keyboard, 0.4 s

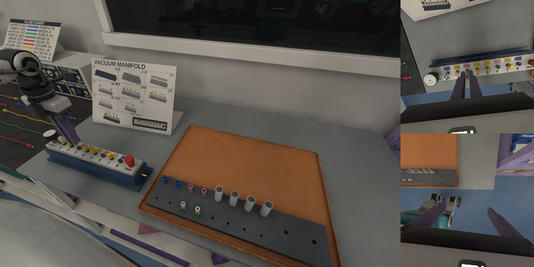R 389 130 -15, 0 100 0, 89 0 -45, 128. L -441 409 425, 0 100 0, 95 0 -32, 12. Base. Head 27 42. Camera 534, 0 67 74, 100 0 0

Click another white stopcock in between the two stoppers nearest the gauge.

L> d1 f7 x12
